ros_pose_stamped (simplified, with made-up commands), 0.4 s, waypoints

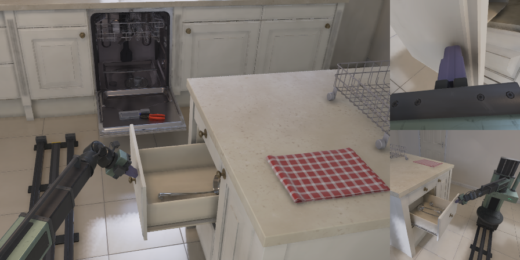R 616 -444 236, -2 -76 -64, -2 -64 76, 0. Base. Camera -661 -299 1274, 80 -24 -55, -26 -96 5
pose: {position: {x: 0.6157, y: -0.4438, z: 0.2360}, orientation: {x: 0.907, y: -0.013, z: -0.005, w: 0.422}}
gripper: {position: 0.0000}
base: {forward: 0.0000, left: 0.0000, turn_left: 0.000}

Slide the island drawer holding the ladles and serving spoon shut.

pose: {position: {x: 0.6130, y: -0.5335, z: 0.2365}, orientation: {x: 0.906, y: -0.014, z: -0.006, w: 0.423}}
base: {forward: 0.0001, left: 0.0000, turn_left: 0.000}
